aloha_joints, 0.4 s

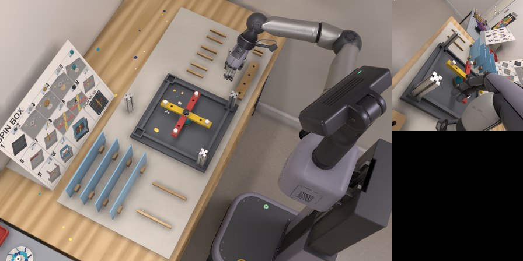R joints 100 90 75 103 -56 -70 -68, 401 -302 170, -2 1 -100, 28 96 1, 40, tips 13 13 104, 20 65 105, 5 66 105, -9 34 54. Torso joints 801. Base. Camera 227 587 1608, 13 -40 -91, -90 -43 6
[1.745, 1.563, 1.308, 1.795, -0.979, -1.217, -1.189, 0.50, 0.013, 0.013, 0.104, 0.020, 0.065, 0.105, 0.005, 0.066, 0.105, -0.009, 0.034, 0.054, 0.801, 0.000, 0.000, 0.000]

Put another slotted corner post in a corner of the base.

[1.756, 1.563, 1.289, 1.573, -0.999, -1.132, -1.089, 0.50, 0.013, 0.013, 0.104, 0.020, 0.065, 0.105, 0.005, 0.066, 0.105, -0.009, 0.034, 0.055, 0.801, 0.000, 0.000, 0.000]
